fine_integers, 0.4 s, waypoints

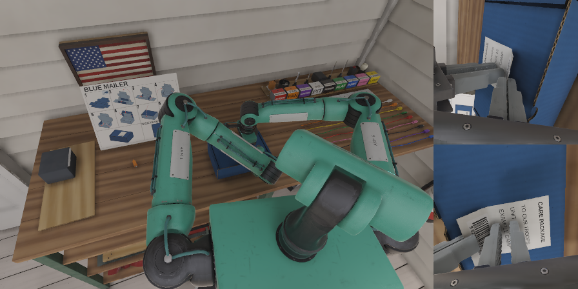R 562 -39 94, 6 -2 -100, 99 16 6, 12. L 514 -49 100, 82 13 -56, -56 -9 -83, 0. Base. Camera -65 179 893, 63 -10 -77, -13 -99 2
56164,-3935,9371,20059,23456,407,1176,51369,-4862,10048,-17430,14789,-7873,21,0,0,0

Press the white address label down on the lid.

56172,-3950,8540,20057,23457,440,1176,51271,-4881,9947,-17469,14834,-7821,0,4,10,1
